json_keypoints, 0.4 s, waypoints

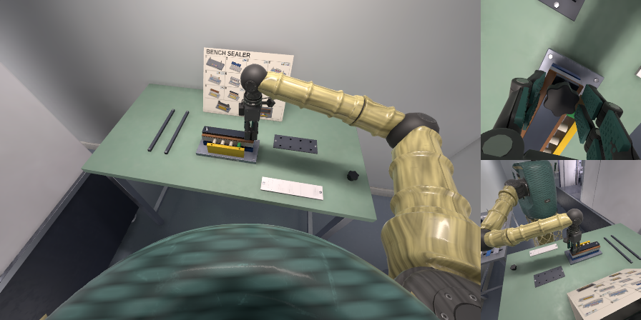R 689 -77 120, 1 1 -100, -100 5 -1, 52. Base. Head -3 54. Camera 124 -5 696, 59 -3 -81, -5 -100 0
{"arm": {"points": [687.9, -78.1, 239.7, 725.4, -79.4, 120.2, 653.6, -75.5, 119.2]}, "base": [0.0, 0.0, 0.000], "head": [-0.055, 0.940]}

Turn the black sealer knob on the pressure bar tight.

{"arm": {"points": [688.1, -79.5, 240.2, 720.7, -60.6, 120.7, 657.7, -95.4, 119.7]}, "base": [0.0, 0.1, 0.000]}
